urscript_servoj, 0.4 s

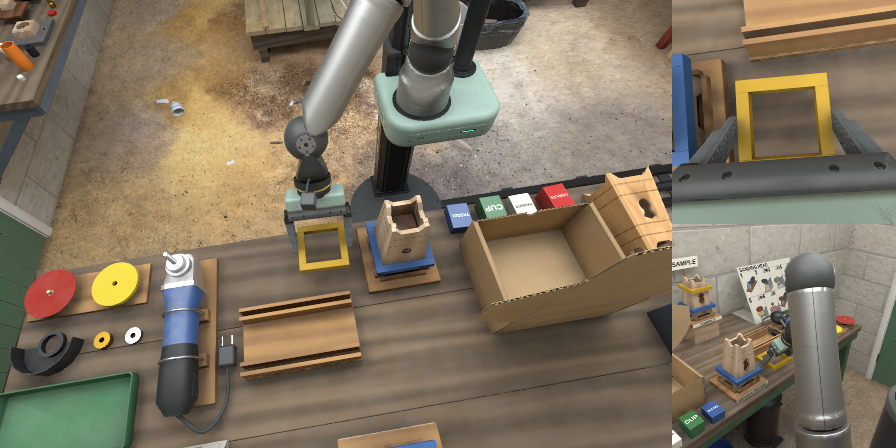R joints 28 25 -22 112 58 35 90, 476 -339 61, 50 -2 -87, -4 -100 0, 100. Torso joints 505. Base. Camera 796 -323 712, -48 3 -87, 15 99 -5
servoj([0.4912, 0.4444, -0.3789, 1.9556, 1.0147, 0.6192, 1.5630])
rq_move(24)
set_torso([0.505])
set_base([0.000, 0.000, 0.0000])

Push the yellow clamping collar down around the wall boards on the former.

servoj([0.3568, 0.2868, -0.4890, 1.8839, 0.7580, 0.7557, 1.8650])
rq_move(54)
